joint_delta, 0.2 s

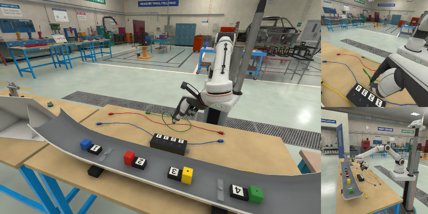R joints -20 45 68 -75 124 138, 661 35 169, 27 -41 -87, -84 -54 -1, 0, tips 21 53 176, 23 82 178, 9 64 89, -14 61 79, -31 59 72. Torso joints 564. Base. Camera 1200 372 580, -68 -55 -48, -63 77 2

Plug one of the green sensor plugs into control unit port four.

R506576458452493537500t503517495i503484494m500500500r500500499l501499501 B500500500
